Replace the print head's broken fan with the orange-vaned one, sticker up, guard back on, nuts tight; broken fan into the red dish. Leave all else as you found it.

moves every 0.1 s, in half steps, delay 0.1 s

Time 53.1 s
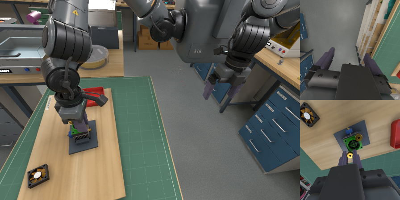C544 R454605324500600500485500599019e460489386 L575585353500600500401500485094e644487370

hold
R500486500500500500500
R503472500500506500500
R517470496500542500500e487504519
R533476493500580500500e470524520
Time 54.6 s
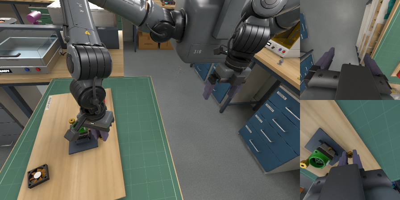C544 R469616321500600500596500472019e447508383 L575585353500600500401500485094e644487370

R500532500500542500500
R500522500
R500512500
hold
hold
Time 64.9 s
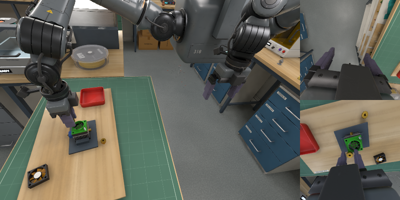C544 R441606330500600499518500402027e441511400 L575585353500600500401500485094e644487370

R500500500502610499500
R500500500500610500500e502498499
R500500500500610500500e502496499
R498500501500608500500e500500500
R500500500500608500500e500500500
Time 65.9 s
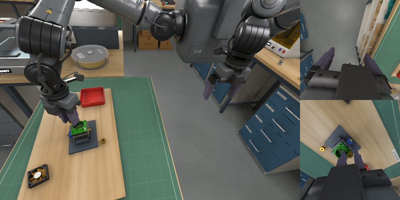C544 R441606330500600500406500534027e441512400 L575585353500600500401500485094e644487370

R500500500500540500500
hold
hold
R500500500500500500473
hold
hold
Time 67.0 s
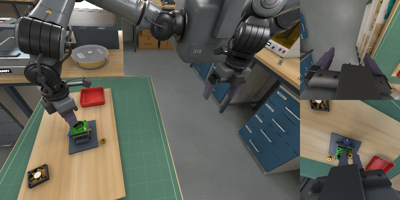C544 R441606330500600500425500567019e440512400 L575585353500600500401500485094e644487370

R500500500500412500500
R500500500500394500500
R500500500500390500500
R500500500500390500500e520466489
R498500501500392500500
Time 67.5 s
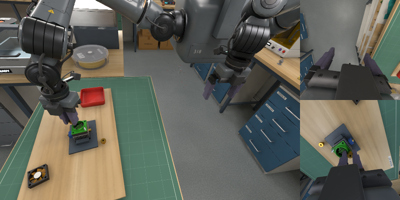C544 R441606330500600500400500496019e443506399 L575585353500600500401500485094e644487370

R497500500500392500500
R497500500500390500500
R497500500500390500500e524468485
R497500500500392503500
R497500500500392503500
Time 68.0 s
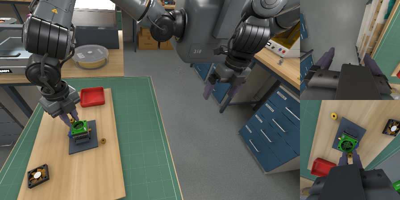C544 R441606330501600500453500412019e449498396 L575585353500600500401500485094e644487370

R496500498498390501500
R496500498498390501500
R496500498498392501500e532472479
R497500497498392501500e523480484
R497500497498390501500e506494495
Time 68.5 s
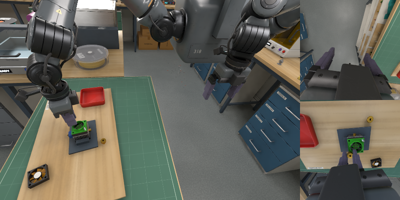C544 R441606331501600500553500415019e456490391 L575585353500600500401500485094e644487370

R497500497498390501500e498502501
R497500497498390501500e498502501
R497500497498390501500e502498499
R499500496498392501500e498500501
R499500496498392501500e495504504
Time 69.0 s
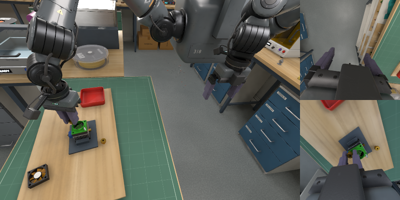C544 R441606331500600501600500503019e458489390 L575585353500600500401500485094e644487370

R499500496498390501500e498500501
R499500496500390500500e498500501
R500500497499390498500e500500500
R500500497499392498500e501498502
R500500497500400500500
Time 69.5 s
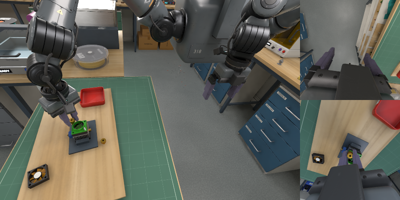C544 R441606331500600500547500588019e457489390 L575585353500600500401500485094e644487370

R500500497500436500500
hold
hold
hold
R500500497500500500510
R500500497500500500508
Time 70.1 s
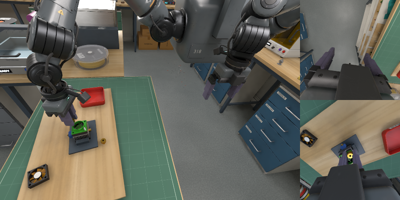C544 R441606331500600500501500600019e459488389 L575585353500600500401500485094e644487370

hold
hold
hold
hold
R500500500500526500500
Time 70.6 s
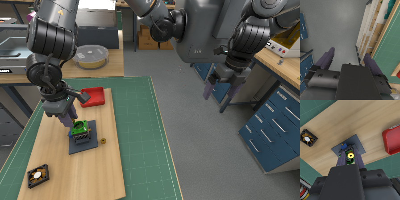C544 R441606330500600500500500600027e459488389 L575585353500600500401500485094e644487370

R500500500500570500500
R500498500500600500500
R500500500500608500500
R500500500500610500500
R500500500500610500500
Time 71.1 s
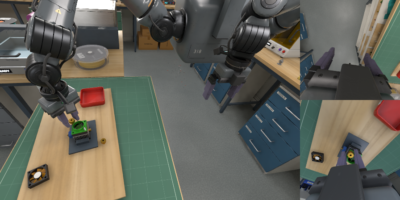C544 R441606330500600500562500579027e454492392 L575585353500600500401500485094e644487370

R500500500500608500500
R501500502500608500500
R500500500500610500500
R500502500500608500500
R500500500501608502500
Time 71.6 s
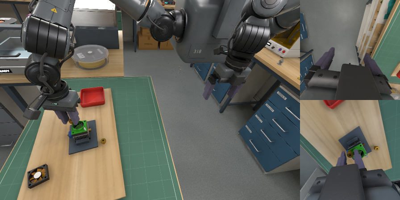C544 R441606330501600500599499486027e447500397 L575585353500600500401500485094e644487370

R500500500500610500500
R500500500500610500500
R500500503500610500500
R500500500500608500500
R500502500502608499500e490522500
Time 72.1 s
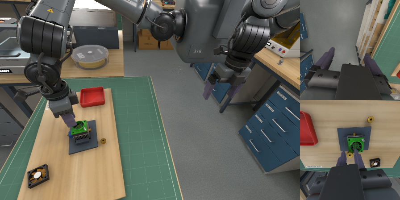C544 R441606330500600500537500407027e442509400 L575585353500600500401500485094e644487370

R500500500500610500500e500502497
R500500500500610500500
R500500500500608500500e500500497
R500500500500608500500e502498496
R500500500500610500500e503494497
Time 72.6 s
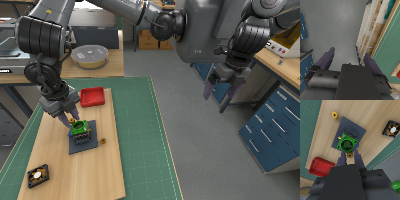C544 R441606330500600500439500421027e441512400 L575585353500600500401500485094e644487370

R500500500500610500500e500500500
R500500500500610500500e498502501
R500500500499608498500e500500500
R500500500499608498500e498504501
R500500500500610500500e502498499
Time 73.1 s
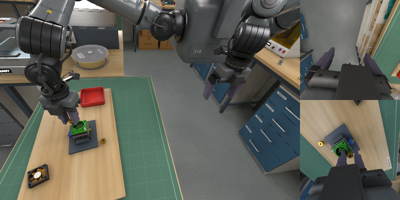C544 R441606330500600500401500513027e441511400 L575585353500600500401500485094e644487370

R500500500500586500500
R500498500500540500500
hold
hold
hold
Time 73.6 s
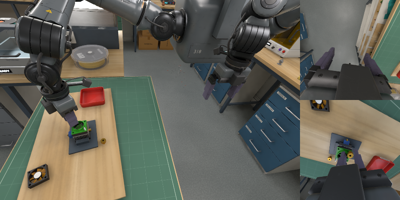C544 R441606330500600500426500567027e441512400 L575585353500600500401500485094e644487370

R500502500500500500473
hold
R500500500
hold
hold
hold
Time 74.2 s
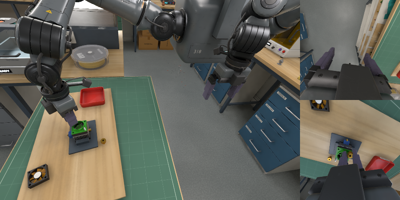C544 R441606330500600500426500567019e441512400 L575585353500600500401500485094e644487370

R500500500500474500500
R500500500500430500500e510478497
R500500500500400500500
R500500500500392500500
R500500500500392500500e518468490
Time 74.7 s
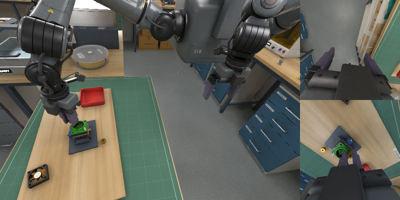C544 R441606330500600500401500517019e442508400 L575585353500600500401500485094e644487370

R500500500500392500500
R498500501500392500500
R497500500501390502500
R497500500501390502500
R497500500501392502500e526468484
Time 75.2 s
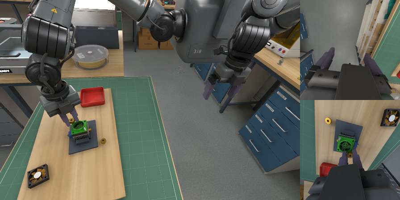C544 R441606330500600500436500423019e447500397 L575585353500600500401500485094e644487370

R497500500500392500500
R497500500498390501500
R496500498498390501500e529470481
R496500498498390501500
R497500497500392503500
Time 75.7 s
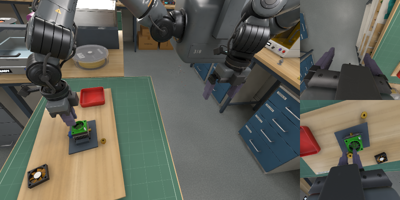C544 R441606331501600500534500406019e454492393 L575585353500600500401500485094e644487370

R497500497498392501500e512488490
R497500497498390501500e497502503
R497500497498390501500e498502501
R497500497498390501500e500500500
R499500496498392501500e500500500
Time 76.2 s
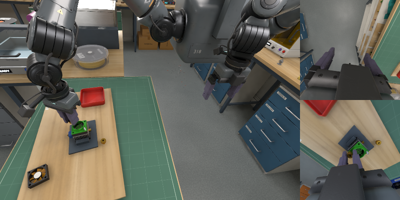C544 R441606331500600501598500482019e457489390 L575585353500600500401500485094e644487370

R499500496498392501500e498500501
R499500496497390500500e495504504
R499500496499390498500e497502503
R500500497500390500500e502500499
R500500497500390500500e498500501
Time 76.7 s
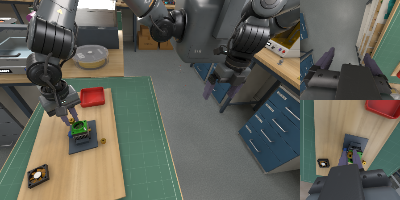C544 R441606331500600500565500576019e457489391 L575585353500600500401500485094e644487370

R500500497500392500500
R500500497500416500500e511492494
R500500497500460500500
hold
hold
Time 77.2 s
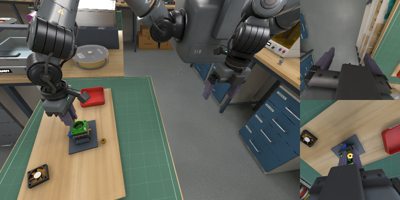C544 R441606331500600500501500600019e459488390 L575585353500600500401500485094e644487370

hold
R502500499500500500510
R502500499500500500508
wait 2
R500500500500526500500
R500500500500570500500
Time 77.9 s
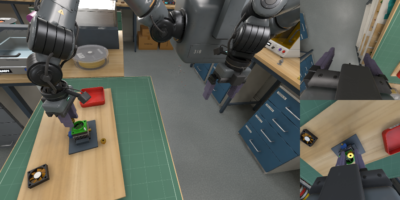C544 R441606330500600500503500600027e459488389 L575585353500600500401500485094e644487370

R500500500500600500500
R498500501500608500500
R500500500500610500500
R500500500500610500500
R500500500500610500500
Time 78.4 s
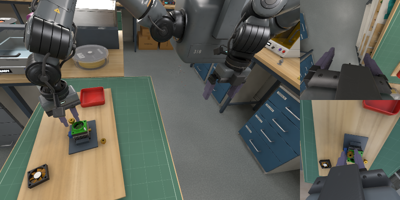C544 R441606330500600500583500556027e452494394 L575585353500600500401500485094e644487370

R500500500498608501500
R500500500500608500500
R500500500500610500500
R500500500500610500500
R500500500500608500500
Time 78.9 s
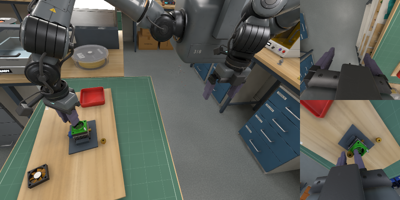C544 R441605330500600500590500456027e446503398 L575585353500600500401500485094e644487370

R500502500500608500500
R500502500500608500500e487524503
R500500500500608500500
R500500500500610500500
R500500500500610500500e499506498
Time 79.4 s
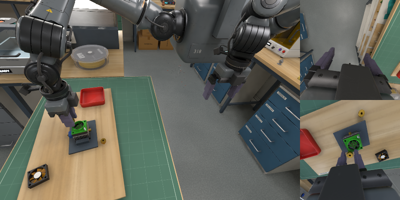C544 R441606330500600500507500400027e441510400 L575585353500600500401500485094e644487370

R500500500500610500500
R500500500500608500500e502496499
R500500500499608498500e502496499
R498500501502610499500e503494497
R500500500502610499500e500500497
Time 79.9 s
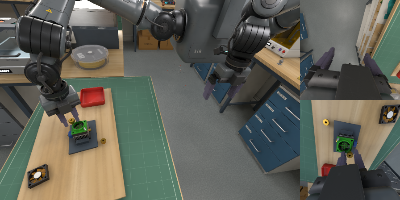C544 R441606330500600500417500444027e441511401 L575585353500600500401500485094e644487370

R500498500500608500500e498502501
R500500500500608500500e500500503
R500502500500584500500
R500500500500540500500
R500500500500510500500
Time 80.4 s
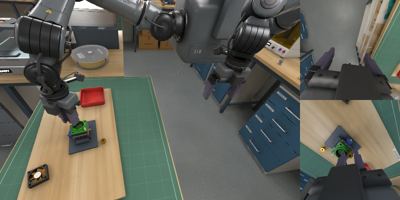C544 R441606330500600500404500529027e441512400 L575585353500600500401500485094e644487370

R500500500
hold
R500500500500500500473
hold
hold
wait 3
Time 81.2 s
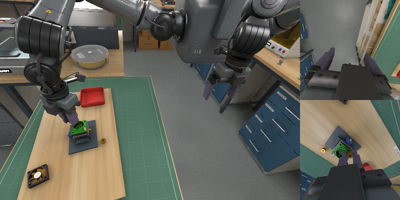C544 R441606330500600500405500531019e441512400 L575585353500600500401500485094e644487370

R500500500500474500500
R500500500500430500500
R500500500500402500500e515468496
R500500500500392500500
R498500501500392500500
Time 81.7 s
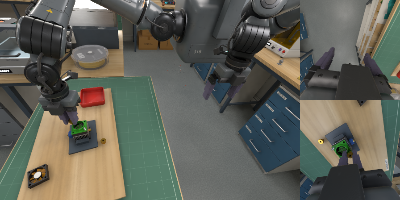C544 R441606330500600500401500486019e442509400 L575585353500600500401500485094e644487370

R497500500500390500500
R497500500500390500500
R497500500498392501500e522466489
R497500500498392501500
R497500500500390503500
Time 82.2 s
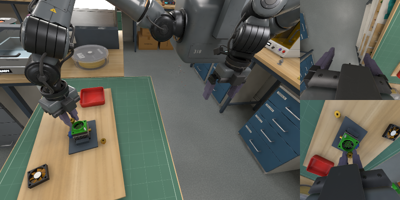C544 R441606330501600500462500407019e447500397 L575585353500600500401500485094e644487370

R499500498500390503500
R497500497498390501500
R497500497500392500500
R497500497498392501500e530470480
R497500497498390501500
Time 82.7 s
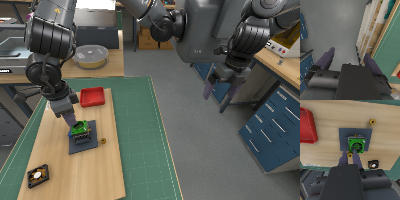C544 R441606331501600501561500421019e453493393 L575585353500600500401500485094e644487370

R497500497498390501500e515488490
R497500497498390501500e502498499
R497498497498390501500e502498499
R499498496498390501500e500500500
R500500497498392501500e497504503
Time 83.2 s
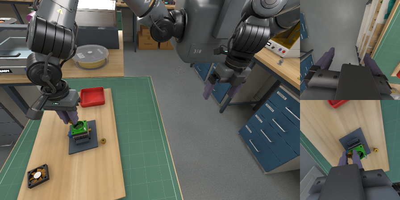C544 R441606331500600500599500513019e457489390 L575585353500600500401500485094e644487370

R500500497500392500500e498502501
R500498497500390500500e498502501
R500500497500390500500
R500500497499390498500
R500500497499416498500
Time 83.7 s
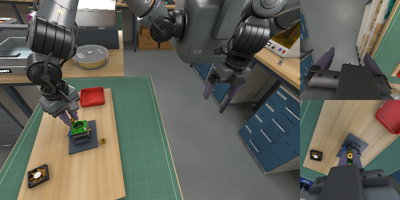C544 R441606331500600501538500592019e458489390 L575585353500600500401500485094e644487370

R500500497500460500500e505496496
hold
hold
R502500499500502500510
R502500499500502500508
hold
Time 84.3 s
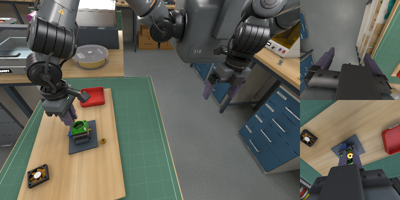C544 R441606331500600500500500600019e460487389 L575585353500600500401500485094e644487370

hold
hold
hold
R498500501500508500500
R500500500500542500500
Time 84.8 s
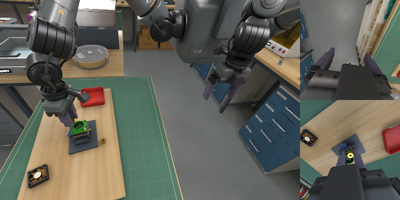C544 R441605330500600500501500600027e460487388 L575585353500600500401500485094e644487370

R500500500500580500500
R500500500500598500500
R499500498500600500500
R500500500500600500500
R500500500500600500500
